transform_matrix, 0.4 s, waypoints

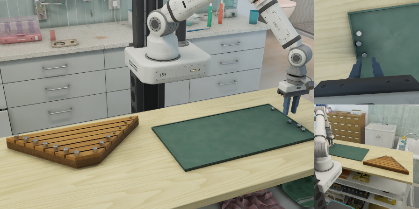R 586 317 63, -1 0 -100, -1 -100 0, 26. Base. Camera 1626 -635 746, -83 32 -45, 36 93 1
matrix: 1.000 -0.008 -0.006 0.586 -0.008 -1.000 -0.003 0.317 -0.006 0.003 -1.000 0.063; gripper: 0.026
base: 0.000 0.000 0.000

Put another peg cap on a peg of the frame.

matrix: 1.000 -0.007 0.007 0.587 -0.007 -1.000 -0.002 0.324 0.007 0.002 -1.000 0.053
base: 0.001 0.000 0.000
